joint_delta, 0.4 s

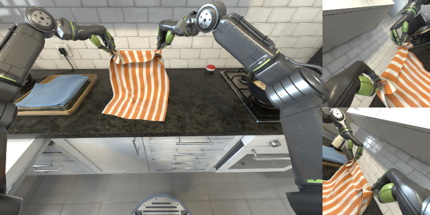R joints 97 25 -68 74 84 -48 5, 641 4 1191, 35 36 -86, 59 62 51, 0, tips 12 44 123, 22 49 125, 2 47 124, -12 46 121, -28 49 109. L joints 89 44 -55 66 103 -59 -27, 657 223 1174, 36 -36 -86, -61 61 -51, 0, tips 16 -37 125, 22 -51 126, 9 -51 126, -12 -47 122, -28 -50 110. Torso joints 385. Base. Head 0 45. Camera 106 1 1356, 71 0 -71, 0 -100 0

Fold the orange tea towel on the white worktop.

R480481490444522530442500t507529484i497480490m503493495r500500500l501500500 L488450503414499512442500t503461480i497522489m497512494r500500500l500500500 T497 E500500
